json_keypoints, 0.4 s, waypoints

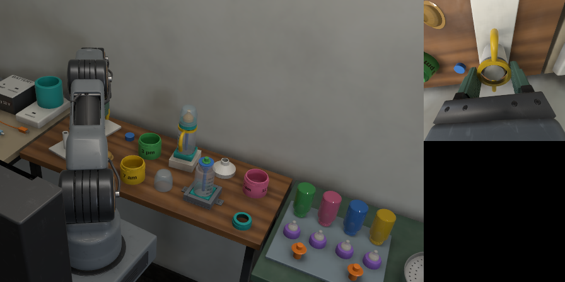R 541 378 94, 0 0 -100, -8 100 0, 58. Base. Camera -538 -544 980, 75 34 -58, 47 -88 9
{"arm": {"points": [540.9, 377.5, 213.9, 543.9, 339.0, 93.8, 537.4, 416.4, 93.9]}, "base": [0.0, 0.0, 0.000]}

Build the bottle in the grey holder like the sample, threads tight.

{"arm": {"points": [538.3, 357.4, 285.8, 547.0, 324.2, 165.6, 527.4, 391.3, 166.0]}, "base": [0.1, 0.0, 0.000]}
